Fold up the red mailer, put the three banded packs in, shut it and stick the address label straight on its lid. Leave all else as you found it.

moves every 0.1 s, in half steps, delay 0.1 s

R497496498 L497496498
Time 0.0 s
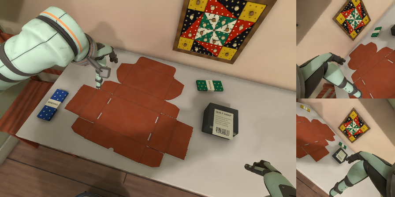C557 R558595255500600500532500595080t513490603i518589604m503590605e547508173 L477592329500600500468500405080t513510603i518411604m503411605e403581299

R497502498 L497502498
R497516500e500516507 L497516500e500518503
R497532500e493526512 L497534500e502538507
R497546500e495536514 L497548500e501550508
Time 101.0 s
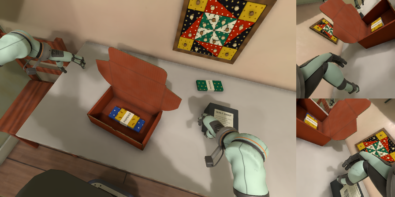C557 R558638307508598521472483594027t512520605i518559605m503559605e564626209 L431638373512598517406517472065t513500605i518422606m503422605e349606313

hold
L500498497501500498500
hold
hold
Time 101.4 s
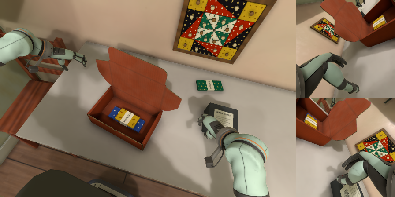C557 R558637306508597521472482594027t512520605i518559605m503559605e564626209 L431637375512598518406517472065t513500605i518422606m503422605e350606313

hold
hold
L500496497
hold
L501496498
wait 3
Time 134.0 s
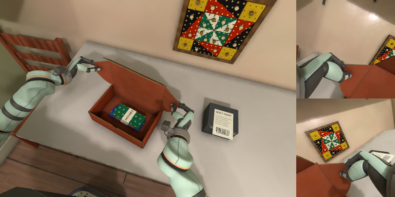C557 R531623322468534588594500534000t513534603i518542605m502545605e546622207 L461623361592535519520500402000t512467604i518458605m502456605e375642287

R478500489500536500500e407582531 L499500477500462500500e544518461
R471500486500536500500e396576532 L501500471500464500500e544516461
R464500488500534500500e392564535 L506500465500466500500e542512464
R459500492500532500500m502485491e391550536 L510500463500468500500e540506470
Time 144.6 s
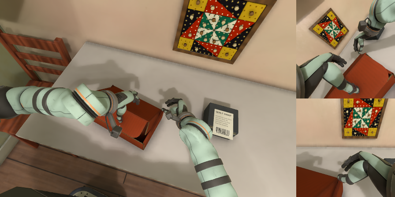C557 R527643332440571537553500585018t513524604i518555605m503555605e551609221 L492622315509600504442508419069t512502605i517420606m503420605e406607310

R487502545496466495500
R465508544496472495500
R445514541498482496500
R433518533
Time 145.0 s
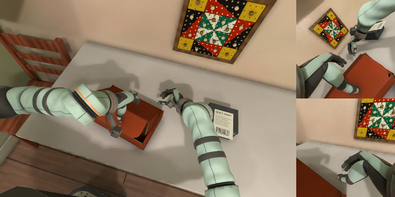C557 R522645342436574521532500595018t513524604i518555605m503555605e546606235 L492622315509600504442508419069t512502604i517420606m503420605e406607310

R432520524501498498500
R450514510 Lt500496501
R471508499500500500500
R486502495
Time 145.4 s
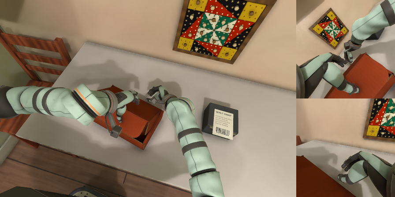C557 R510649346436574520530500595018t513524604i518555605m503555605e540609242 L492622315509600504442508419068t513502604i517420606m503420605e406607310

hold
hold
R500498497 L502510501i500501500m500503500
R502498494500502500500 L504520501500502500500t500495500i500503500m500505500
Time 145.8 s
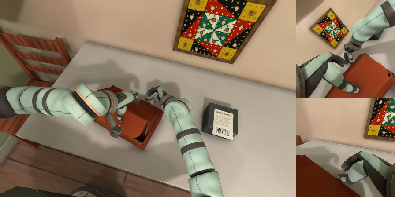C557 R509649346436574520530500595018t513524604i518555605m503555605e540609242 L492622315509600504442508419068t512502605i517420606m503420605e406607310

R505498494500504500500 L507524500500504500500t500495500i500503500m500505500
R506498492 L507524500501504498500i500503500m500504500
R506498492500502500500t499499501 L507522500t501493501i500503500
R505498494t498498501 L503520502501498498500t502497501i500503500
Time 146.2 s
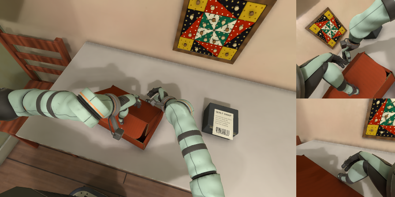C557 R511649345436574521532500595015t514527604i518555605m503555605e541609241 L494627315509600504440508420065t511503604i517424606m503426605e406609309

Rt498496501 L502522504501494498500t501494501i501500500m500501500
L504524505501494498500t501489501i500502500m500502499
Rt497495500 L504522505501494498500m500502500
L502516504
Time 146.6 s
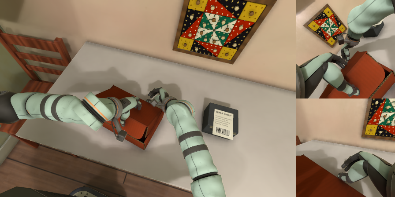C557 R511649345436574521532500595015t514527604i518555605m503555605e541609240 L494632316509600504443508418064t511504604i518426606m503428605e406611308

Rt497494500 L502510501
Rt497494501
Lt502490501
Rt497494501
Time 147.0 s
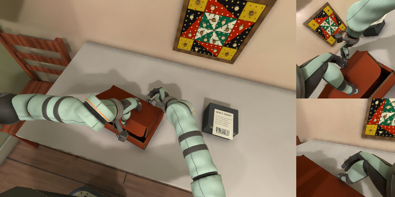C557 R511649345436574521532500595016t513526604i518555605m503555605e541609240 L495634316509599504444509418061t510501604i517427606m503428605e406612308

Rt497494501
L500506497506498495500t503491501
Rt497493500 L499514494513498492500
Rt497493500 L498518489520500487500i500501500
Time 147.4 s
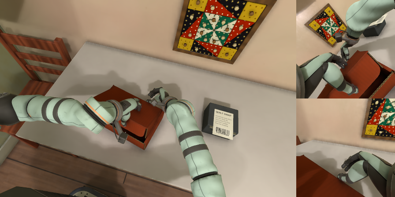C557 R511649345436574521532500595017t513525605i518555605m503555605e542609240 L495635316511599507444512418060t510501604i517427606m503428605e406612307

L496522485522500484500t502491501
Rt497493501 L493522482522500484500m500501500
Rt497493501 L492520481522500484500t501493501i500499500
Rt497493501 L490516483520500487500i500501500
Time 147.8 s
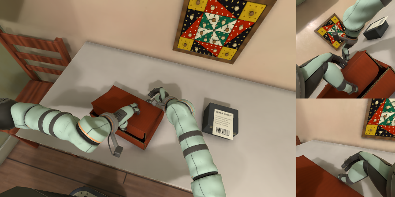C557 R511649345436574521532501595017t513524604i518555605m503555605e542609240 L494639314522595523447531421059t511499604i517427606m503427605e401617306

R498500496 L492512484514500491500i500501500m500503499e488510499
Lt501494500i500503500m500505499
hold
hold
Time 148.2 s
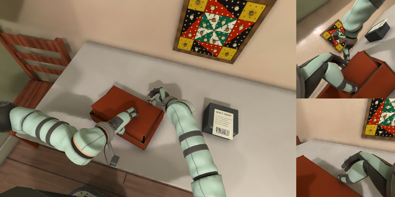C557 R511649345436574521532501595019t512523605i518555605m503555605e542609240 L493641312527591531449541424057t511498604i517428606m503428605e399620305

hold
R498496499
Rt497495500
Rt498497500
hold
R498496499t499498500
Rt499499500
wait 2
Rt500499500i500502500m500502500 Lt500494500
Rt501494500i500506500m500506500 L497502498493500502500t500497500i500501500m500502500
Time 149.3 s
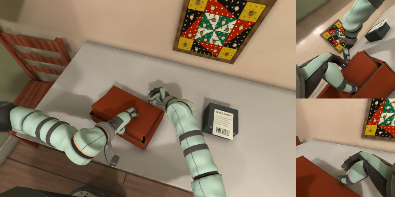C557 R512649345436574521532500595020t511521605i518555605m503555605e542609240 L493641312527591531449541424057t511498604i517428606m503428605e399620305

Rt501493500 L494502495487500508500t500501500i500499500m500499500
Rt501492500 L494502495482500511500
L492502497479500514500t500502500i500498500m500499500
Rt501494500 L491502496478500516500t500503500i500498500m500498500
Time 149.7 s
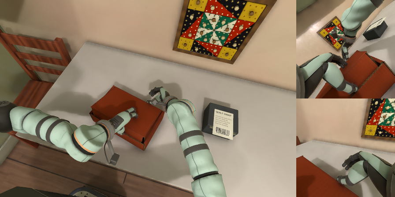C557 R512649345436574521532500595029t512519604i518560605m503560605e542609240 L492641311522595524447532422059t511498604i518426606m503426605e399620305

R498492496 L491502496478500516500t500504500i500496500m500497500
R508472489 L492506497478500519500t501506500i500491500m500491501e516488502
R519448482501502498500 L495510496479500522500t502504500i500490499m499491500
R532430477502502497500t500500501 L498510496481500518500m499492500
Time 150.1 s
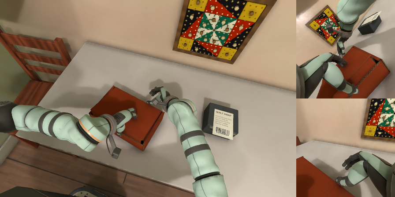C557 R513647344436574521532500595033t513515604i518561605m503561605e543608239 L491642310510599509444513418069t511503604i518421606m504421605e402619305

R541424471504502495500t500503500 L498512496486500515500i500499500
R549444461510504487500t500504500 L498514499491500508500i500502500m500496501
R550470453516508479500 L498508503495500504500m500498501
R551486448521510476500 L490480510499506502500
